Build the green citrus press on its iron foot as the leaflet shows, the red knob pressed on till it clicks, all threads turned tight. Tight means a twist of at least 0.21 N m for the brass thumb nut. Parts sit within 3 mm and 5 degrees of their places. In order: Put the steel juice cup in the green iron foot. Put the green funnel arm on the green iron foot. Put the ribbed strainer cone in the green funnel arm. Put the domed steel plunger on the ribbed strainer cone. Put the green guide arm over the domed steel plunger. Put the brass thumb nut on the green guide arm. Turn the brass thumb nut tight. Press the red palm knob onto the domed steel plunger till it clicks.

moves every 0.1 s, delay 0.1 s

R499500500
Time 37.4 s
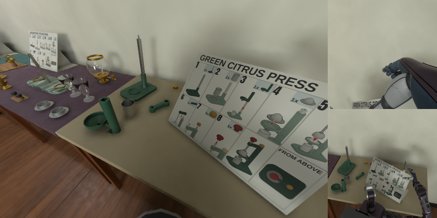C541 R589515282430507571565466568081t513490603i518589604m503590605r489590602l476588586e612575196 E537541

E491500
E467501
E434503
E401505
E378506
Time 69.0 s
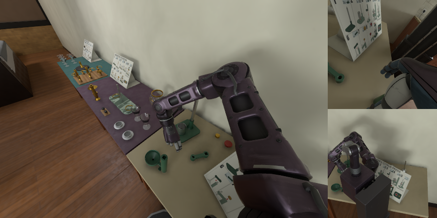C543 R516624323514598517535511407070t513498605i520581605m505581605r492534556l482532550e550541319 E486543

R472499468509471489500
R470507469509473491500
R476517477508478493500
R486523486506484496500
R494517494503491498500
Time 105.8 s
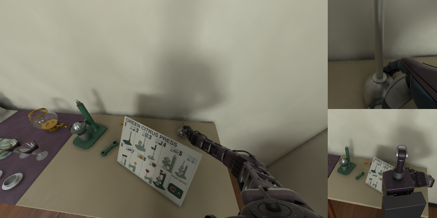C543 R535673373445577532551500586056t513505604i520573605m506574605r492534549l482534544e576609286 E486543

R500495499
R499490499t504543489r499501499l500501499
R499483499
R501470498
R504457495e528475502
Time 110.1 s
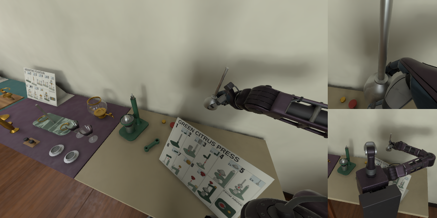C543 R556583348445577532551500586056t511505604i520573605m505574605r491536547l482535543e615549263 E486543

B513531528
B508518517
B504508507
B508506508
B518511518
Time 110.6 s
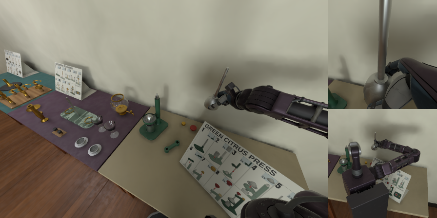C543 R557582348446577532551500586056t512505604i520573605m505574605r491536547l482535543e616548263 E486543

B530519530
Rt506542489 B539527539
B545532546
B549535551
B551536552
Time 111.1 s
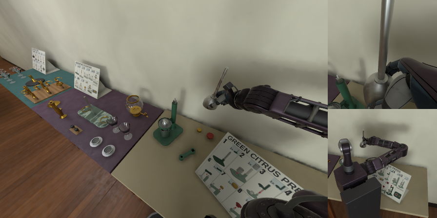C543 R556583348445577532551500586056t513505605i520573605m505574605r491536547l482535543e614549264 E486543

B548534550
B545532547
B538527539
B529520529
B518512519
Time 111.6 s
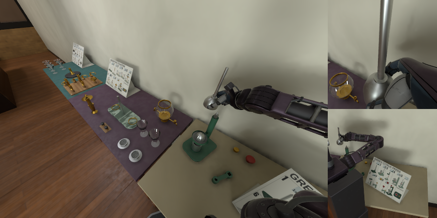C543 R557583348445577532551500586056t514505605i520573605m505574605r491536547l482535543e615549262 E486543

hold
hold
hold
hold
hold
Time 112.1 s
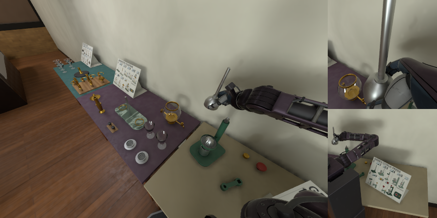C543 R557582348445577533551500586056t514505605i520573605m505574605r491536547l482535543e614548263 E486543

hold
hold
hold
hold
Rt503543488
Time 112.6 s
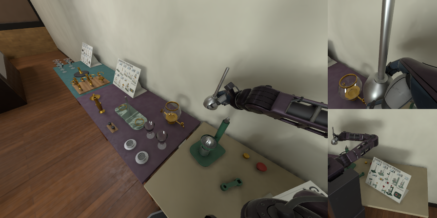C543 R556582348445577533551500586056t514505605i520573605m505574605r491536547l482535543e614549263 E486543

hold
R497506497
R496518493
R496533488500502500500
R498547484500504500500
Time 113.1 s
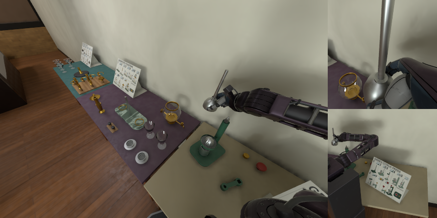C543 R556586347445577533551500586056t513505605i520573605m505574605r491536547l482535543e614549263 E486543

R502554482500509500500
R507558481500515500500
R512555482500518500500
R515549483500516501500
R516540487500512500500
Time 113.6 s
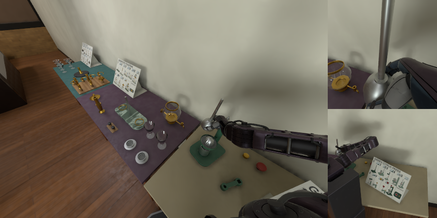C543 R559613339452577542566500575056t513505604i520573605m505574605r491536547l482535543e614554265 E486543

R515532490500507500500
R510521494
hold
hold
hold
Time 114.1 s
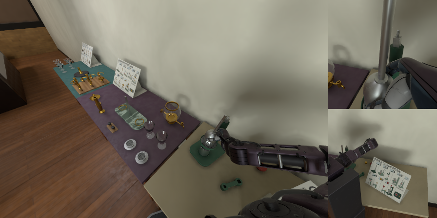C543 R565628335456576548574500567056t513505604i520573605m505574605r491536547l482535543e613559267 E486543

hold
Rt503542488i497477496
R500499501
hold
hold
hold
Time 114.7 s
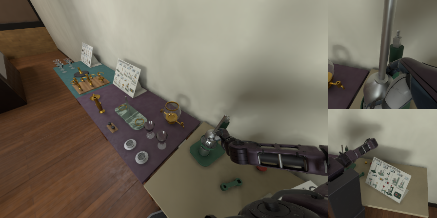C543 R566628335457577548574501567056t513505604i519573605m505574605r491536547l482535543e614559267 E486543

R497504500497500495500
R496511501495500492500
R497517501496500494500
R499520500
R500519499500501499500
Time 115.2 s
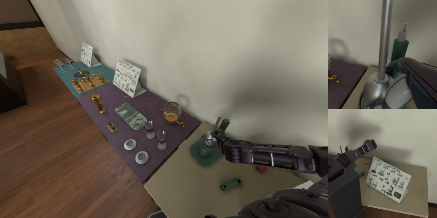C543 R565633335462582544574498567056t513505604i519573605m505574605r491536547l482535543e613563269 E486543

R499515499t502542489i499477497
R499510499
R499506499
R499502499
hold
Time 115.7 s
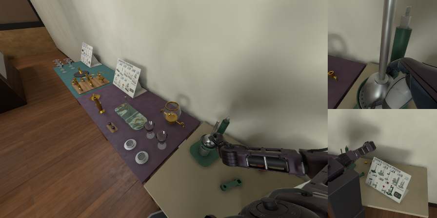C543 R565639335463582544575498566056t512505604i520573605m505574605r491536547l482535543e611569270 E486543

hold
R499500500t501523498i499488500m500489499
Rt499500500i500499500m500499500
R499499500t500498500i500502500m500502500
R500497499t500497500i500504500m500504500
R504490494t500489499i500510500m500510500r500500501l500500501
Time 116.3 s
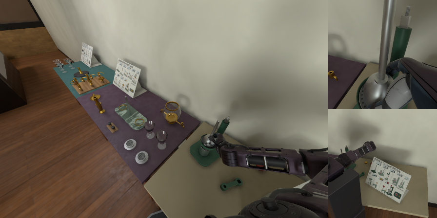C543 R565639335463582544575498566060t512502604i520574605m505575606r491536547l482535543e611568270 E486543

R510482487t501488499i500510500m500511500r500497503l501497503
R518474476497496497500t501494500i500505500m500505500r500498505l500499503
R524473466494490494500t500501501i500499500m500499500r500499503l501498503
R526485460490482489500t500504501r500500502l500500504
R524501459487477485500r500500502
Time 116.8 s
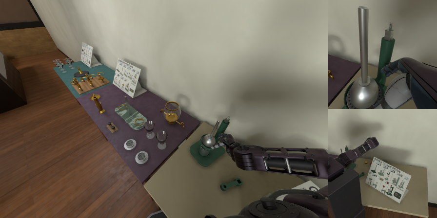C543 R572630326464585539570497571079t513492604i520584606m505585606r491534551l482533546e615552263 E486543

R521513461487474482500t500502500l500500503
R517518465488474481500r500500502
R514521469490474480500r500500502
R513524470492474479500
R512528472495474478500r500500502
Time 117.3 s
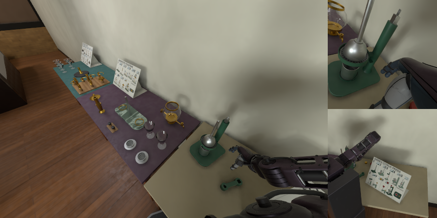C543 R584636306483598507533498595075t513496605i520582606m505583606r492534554l482533550e614538259 E486543

R511534474496474478500r500500501
R509540478498475478500
R506544482500476479500
R503542488502480483500
R501535494502487488500
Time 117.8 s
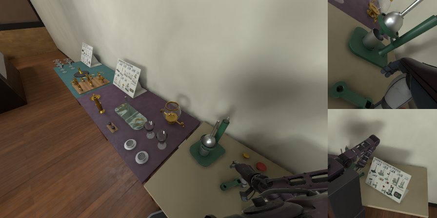C543 R590655293520598503487500599075t513496605i520582606m505583606r492534555l482533550e615552263 E486543

R499521498501493494500
hold
hold
hold
R499505500t500505500i500496500m500496500
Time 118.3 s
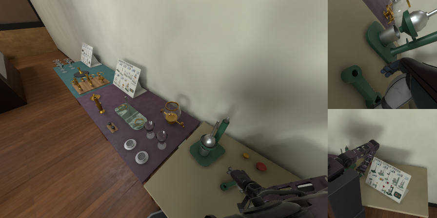C543 R591664292530595508474500597075t513496605i520582606m505583606r492534555l482533550e614562263 E486543

R499510500500501500500
R498514500t500504500i500496500m500496500
R498515500t500504500i500496500m500496500
R498514500t500504500i500496500m500496500
R499511500t500504500i500496500m500496500
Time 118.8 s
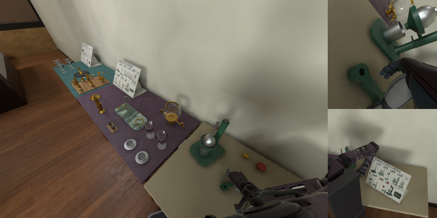C543 R591670292530595508475500597063t513502605i520576606m505577606r492534555l482533550e614567263 E486543

R499507500t500504500i500496500m500495500
R499505500t500504500i500496500m500495500
Rt500504500i500496500m500495500
Rt500504500i500496500m500495500
Rt500504500i500496500m500495500
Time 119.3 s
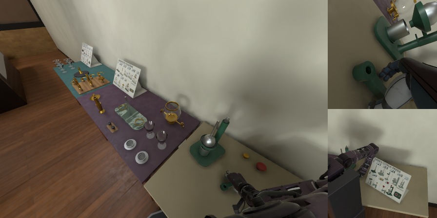C543 R591673292530595508475500597050t513508605i520570606m505570606r492534555l482533550e613571263 E486543

Rt500504500i500496500m500494500
Rt500504500i500495500m500494500
Rt500504500i500495500m500494500
Rt500504500i500494500m500494500
Rt500504500i500494500m500494500
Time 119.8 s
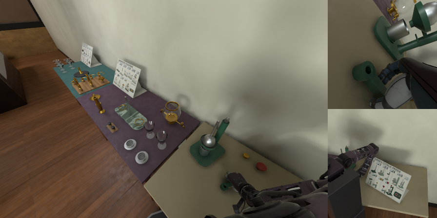C543 R591673292530595508475500597036t513514605i520563606m505561606r492534555l482533550e613570263 E486543

Rt500504500i500494500m500494500
Rt500505500i500494500m500494500
Rt500505500i500494500m500494500
Rt500505500i500494500m500494500
Rt500505500i500494500m500494500
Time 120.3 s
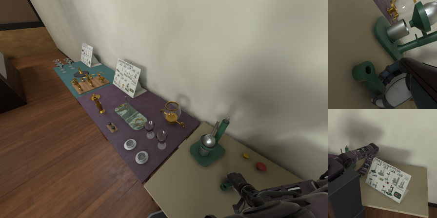C543 R591673292530595508475500597020t513520605i520554606m505552606r492534555l482533550e613570263 E486543

Rt500505500i500494500m500499499
Rt500501500i500493500
Rt501509498i499495498m500493497
Rt502524491i497488494m500485494r500500498l501500498
Rt505537481i496482490m499481490
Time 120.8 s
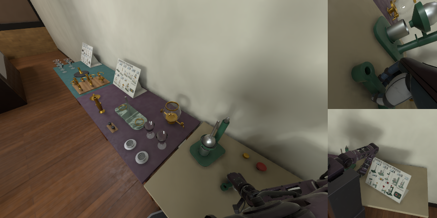C543 R591673292530595508475500597014t513522605i520549606m505549605r492534555l482533550e613570263 E486543

Rt505540479i496480490m498480489r500500497
Rt505539478m497480488l500500498
Rr500500498
Rr500500498l500500498
Rr500500498l501501498
hold
Rt505539479m498479488r500500498l500501498
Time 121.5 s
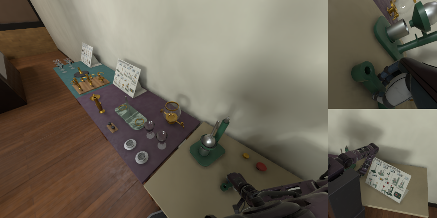C543 R591673292530595508475500597012t513524604i522548605m506548605r492533550l483534545e613570263 E486543

R499498500
R499495500
R499489500i494480490r500501499l500501499
R499481501
R499467504500499500500
R499453508500498500500
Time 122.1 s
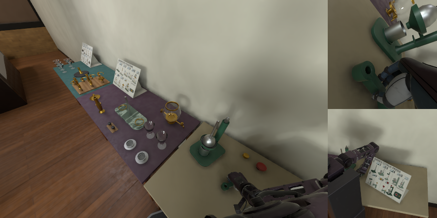C543 R591669292530595508475500597012t513524604i521548605m505548606r492534548l482535543e614567263 E486543

R498443514500496500500r500501499
R497438520500495500500
R495437525500494500500
R494437529500493500500
R492440531500492500500
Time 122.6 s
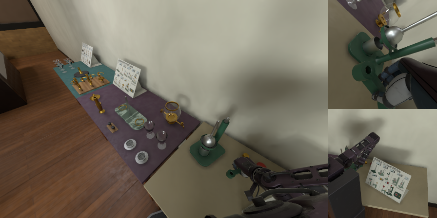C543 R590641300529595510468500595012t513524604i521548605m505548606r492535547l482535543e613539262 E486543

R490441534500492500500
R488444536500493500500
R486446539501493500500
R484448541501493500500
R482450543500493501500
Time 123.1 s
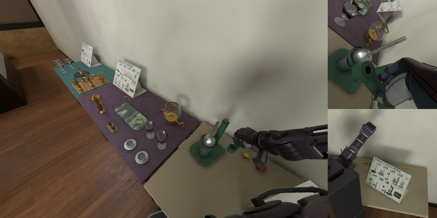C543 R586612318528595513456501590012t513524604i521548605m505548606r492535547l482535543e602513261 E486543

R481456543500495501500
R480463542501496500500
R482478535
R486492526501499500500
R492499514
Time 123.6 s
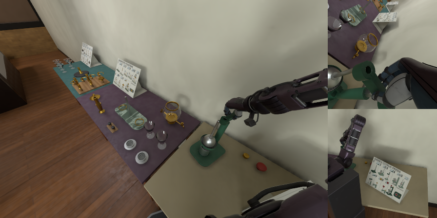C543 R577592339527595515448501585012t514524604i521548605m505548606r492535547l482535543e587499270 E486543

hold
R499499499
hold
R499499499
hold
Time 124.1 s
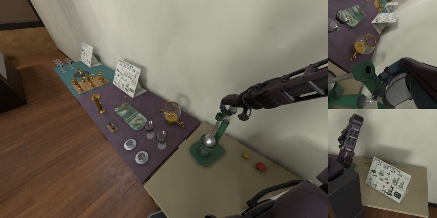C543 R574592342526595516448500585012t514524604i521548605m505548606r492535547l482535543e585500274 E486543

hold
hold
R499499498
hold
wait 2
R499500498500498500500
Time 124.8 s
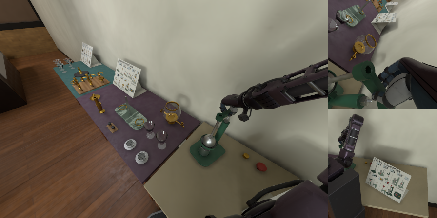C543 R575593342526595516448500585012t514524604i521548605m505548606r492535547l482535543e585500273 E486543

R499502498500496500500
R499505498
R499507499
R499509499
R499510499
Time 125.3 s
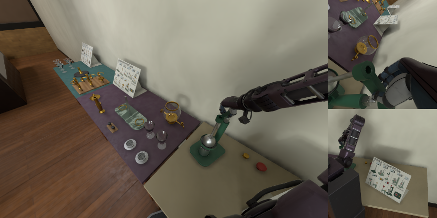C543 R575595342526595517445500584012t514524604i521548605m505548606r492535547l482535543e587502274 E486543

R499512499
R499513499
R499513499e504509508
R498511499e503508507
R498508499
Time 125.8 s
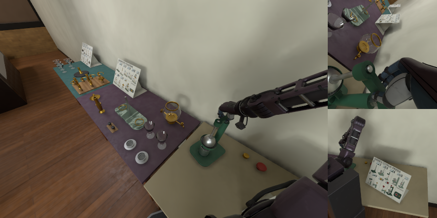C543 R575603342526595517445500584012t514524604i521548605m505548606r492535547l482535543e590507277 E486543

R499505499
R499504499
R499503499
R499502499
hold
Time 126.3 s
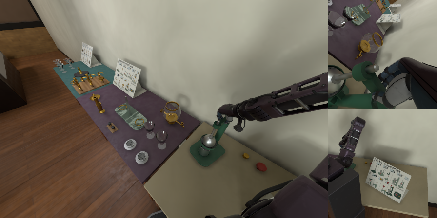C543 R575606342526595517445500583012t514524604i521548605m505548606r492535547l482535543e592510279 E486543

hold
hold
Rt504539479m498479487r499501499
hold
R498498498
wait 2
R499498499498501503500
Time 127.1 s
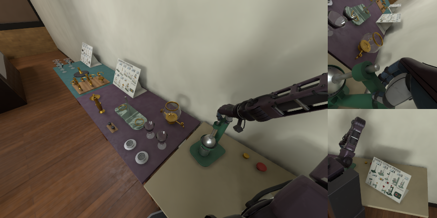C543 R575606342526595517445500584012t514524604i521548605m506548606r491536547l482535543e592510279 E486543

R500499500497502506500
R500501500
R499503499
R498504499500500499500
R498504499
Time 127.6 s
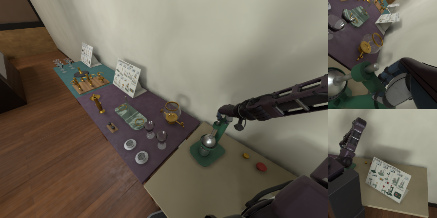C543 R575607342521597514446499584012t513524604i521548605m506548606r491536547l482535543e593511278 E486543

R498504499501500498500
R498503498
R498503498501500498500
R498502498
R498501499501500499500
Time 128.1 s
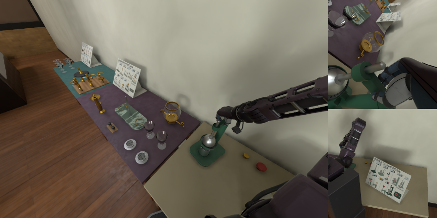C543 R575609342524596515446500584012t513524604i521548605m506548606r491536547l482535543e593513280 E486543

hold
hold
Rt503531487i496485494m498483491
Rt501511497i499495498m499494497
R499499499t500499500i501501500m501501500
R499497499t501497500i501503500m501503500
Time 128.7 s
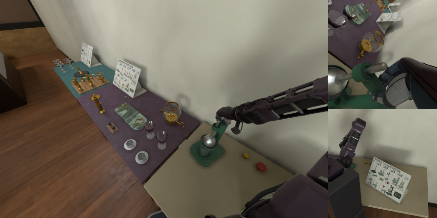C543 R575610342525596516446500584014t513523605i519549606m505548606r491536547l482535543e593513280 E486543

R499488499t501496500i501505500m501505500
R500477499t500487499i501517499m500518499r500499503l500498502
R507465502501503503500t500480499i500524499m500525499l500499502
R516460506503506507500t499485500i499519500m499520500r500498506l500498505
R535473508504511512500t499493500m499510500
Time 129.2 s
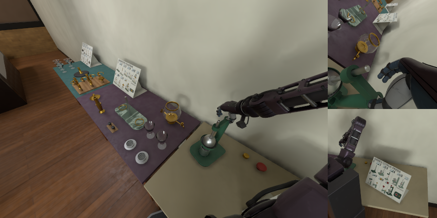C543 R577599343522596516449497586051t513507604i521570605m506570605r491535550l481534545e592507276 E486543

R552495507505516514500m499502500r500500503l500500503
R558519502506521515500r500500502l501500501
R555533497506524514500l501500501
R547543491505527512500r500500502l501500501
R541546488503529510500
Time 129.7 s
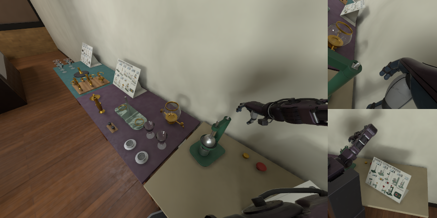C543 R601604344504598522482479596060t512503604i520575605m505575605r491534554l482533549e606521262 E486543

R536550486500530507500l500500501e515541494
R534552485496530505500e507532507
R532554485492531503500
R529556485489530503500
R526557485487528504500
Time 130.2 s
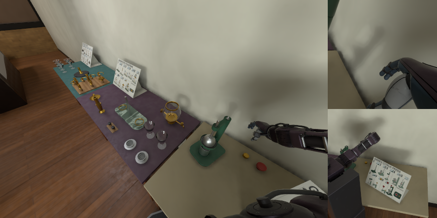C543 R620630337502599515536485592060t512503604i520575605m505575605r491534555l482533550e614540261 E486543

R523558485486527505500
R518557487487523505500
R512554489490519504500
R506545493494514503500
R502534496497510501500
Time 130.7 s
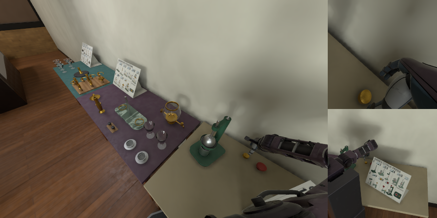C543 R629658330495600495569507572060t512503604i520575605m505575605r491534555l482533550e613563267 E486543

R500519498499505500500
hold
hold
hold
R499504499t500506500i500496500m500495500
R499509499
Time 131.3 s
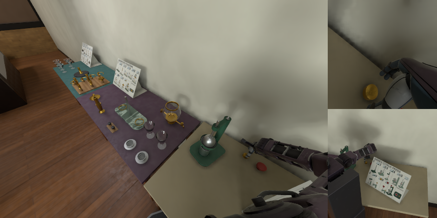C543 R630665330493600494574509567060t512503604i520575605m505575605r491534555l482533550e611572268 E486543

R499513499i500496500m500495500
R499514500t500505500i500496500m500495500
R499514500t500505500i500496500m500495500
R499511500i500495500m500495500
R499507499t500504500i500495500m500495500
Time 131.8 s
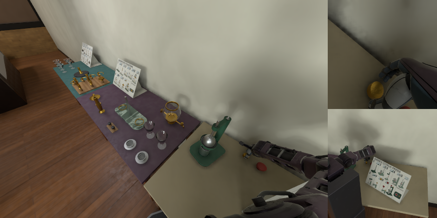C543 R630672330493600494574509567044t512511604i520569606m505567606r491534555l482533550e609579268 E486543

R499504499t500504500i500495500m500494500
Rt500504500i500495500m500495500
Rt500504500i500494500m500494500
Rt500504500i500494500m500494500
Rt500504500i500494500m500494500
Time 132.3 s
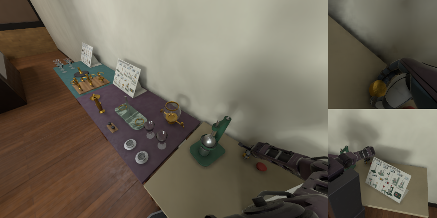C543 R630674330494600494574509567031t513517604i520561606m505559606r491534555l482533550e608581268 E486543

Rt500499500i500494500m500499500
Rt500501500i500499500m500498499
Rt501509498i499497499m500495498r500500499l501500499
Rt501516496i499495498m500493497r500500497l501500498
Rt501515497i499494498
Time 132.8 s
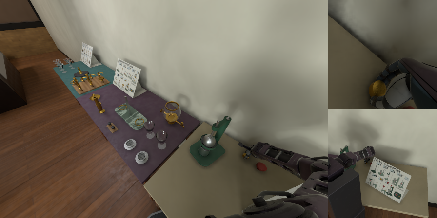C543 R630674330494600494574509567026t512517605i520556606m505556605r491534555l482533550e608581268 E486543

Rt501514497i499493498m500493498l501500498
R499499500t501514497r500500498l501500498
R499498500r500500498
R499495500t501515496r500500498l500500498
R499489499i499492498m500492497r500500498l500500498
